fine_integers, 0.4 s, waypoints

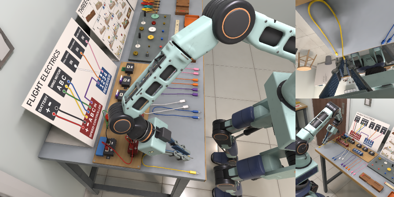R 396 207 69, -70 1 -71, -1 -100 0, 8. Base. Camera 478 473 764, 8 -57 -82, -99 -13 -1
39587,20681,6911,-29038,170,11848,787,0,0,0

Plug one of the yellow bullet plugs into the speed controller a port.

44924,18504,10974,-30937,149,5386,0,10,3,0
